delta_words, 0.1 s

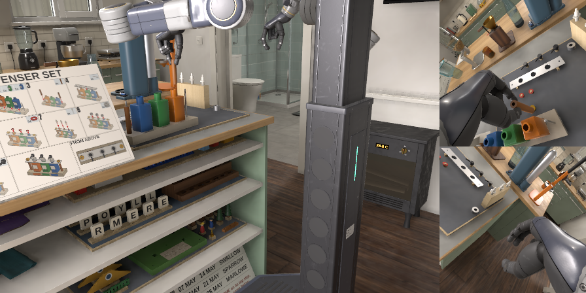R 219 101 1598, 0 100 0, -87 0 49, 34, tips 15 22 124, 24 72 126, 6 71 125, -10 40 66, -21 39 59. L -171 123 1348, -1 100 0, 83 1 -56, 4, tips 15 -33 124, 16 -57 125, 6 -45 63, -10 -42 56, -22 -42 51. Base. Camera 1247, -1 32 95, 100 3 0

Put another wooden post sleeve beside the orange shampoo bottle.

R right 0 open 1t500500500i500500500m500500500r500500500l500500499 L right 32 down 4 near 5 tipaway 0 close 4t502487496i502512495m500500500r500500500l500500500 B500500500
